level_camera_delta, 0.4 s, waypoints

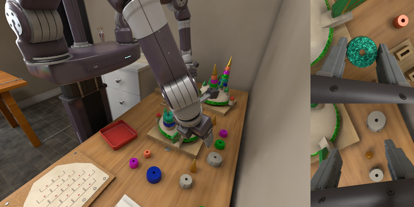R 130 332 343, 36 88 32, 67 -2 -74, 68. L 205 389 813, 10 88 -46, -98 0 -21, 47. Base. Camera 1251, -1 51 86, 100 3 0

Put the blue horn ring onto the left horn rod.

R420466478500484501500 L500500500500500500490 B500500500
